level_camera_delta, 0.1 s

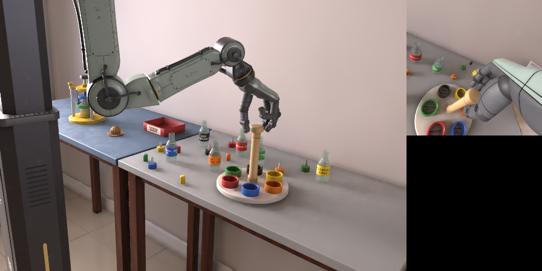R 176 352 1139, 0 100 0, 90 0 43, 49, tips 19 22 149, 31 90 150, 8 90 150, -13 48 79. Base. Camera 561, 1 32 95, 100 -4 0

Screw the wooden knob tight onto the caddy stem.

R500500499500469500501t500500500i500500500m500500500r500500500 B500500500
